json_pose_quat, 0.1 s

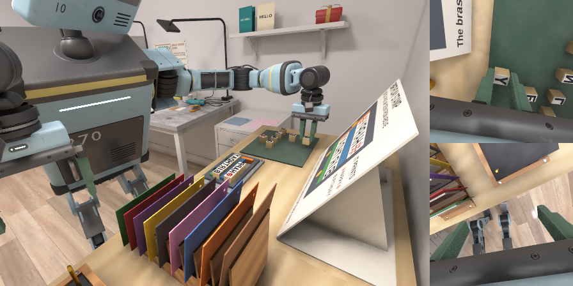R 406 -158 161, -1 0 -100, 0 -100 0, 110. L 477 573 54, 0 0 -100, -99 -12 0, 23. Base. Camera 785 -124 366, -70 59 -41, 67 74 -7
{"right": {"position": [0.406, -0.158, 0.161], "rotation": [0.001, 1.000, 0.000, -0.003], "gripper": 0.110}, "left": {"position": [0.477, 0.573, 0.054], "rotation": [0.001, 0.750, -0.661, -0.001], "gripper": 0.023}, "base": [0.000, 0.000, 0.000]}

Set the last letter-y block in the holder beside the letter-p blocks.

{"left": {"position": [0.470, 0.547, 0.060], "rotation": [0.004, 0.851, -0.525, -0.003], "gripper": 0.017}}
